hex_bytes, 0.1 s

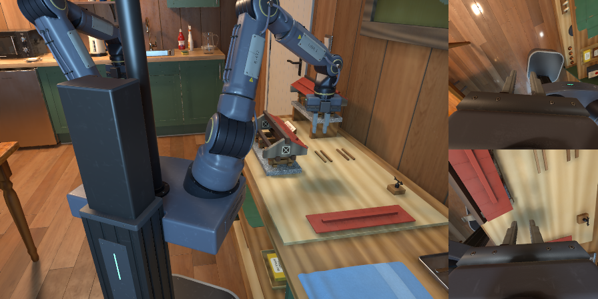R 328 407 974, 0 100 0, 100 0 -10, 25. L -396 327 1159, 0 100 0, 94 0 -35, 29. Base. Camera 610, -1 44 90, 100 1 0

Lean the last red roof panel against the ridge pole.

8097FD801800800800C588087FA804800800800BC67FC8047FB
